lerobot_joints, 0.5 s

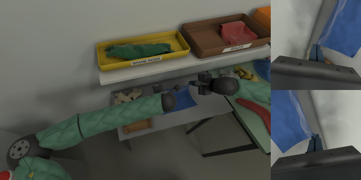R joints 81 57 -81 123 51 -68 -17, 775 -197 113, 65 17 -74, 76 -8 65, 2. L joints 92 37 -95 121 47 -76 7, 763 26 113, 66 -11 -74, -75 -16 -65, 2. Torso joints 506. Base. Camera 417 211 748, 52 -9 -85, -21 -98 -3
{"right_j1.pos": 80.5, "right_j2.pos": 56.5, "right_j3.pos": -81.5, "right_j4.pos": 123.4, "right_j5.pos": 50.6, "right_j6.pos": -67.8, "right_j7.pos": -16.8, "right_grip.pos": 2, "left_j1.pos": 92.0, "left_j2.pos": 37.3, "left_j3.pos": -94.9, "left_j4.pos": 120.9, "left_j5.pos": 47.1, "left_j6.pos": -76.4, "left_j7.pos": 7.3, "left_grip.pos": 2, "t1.pos": 506.4, "forward.pos": 0.0, "left.pos": 0.0, "turn_left.pos": 0.0}

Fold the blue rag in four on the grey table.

{"right_j1.pos": 79.9, "right_j2.pos": 58.6, "right_j3.pos": -82.0, "right_j4.pos": 126.5, "right_j5.pos": 51.7, "right_j6.pos": -68.5, "right_j7.pos": -18.1, "right_grip.pos": 0, "left_j1.pos": 91.3, "left_j2.pos": 36.3, "left_j3.pos": -95.1, "left_j4.pos": 124.1, "left_j5.pos": 47.9, "left_j6.pos": -81.1, "left_j7.pos": 10.7, "left_grip.pos": 0, "t1.pos": 505.4, "forward.pos": -0.1, "left.pos": 0.0, "turn_left.pos": 0.0}
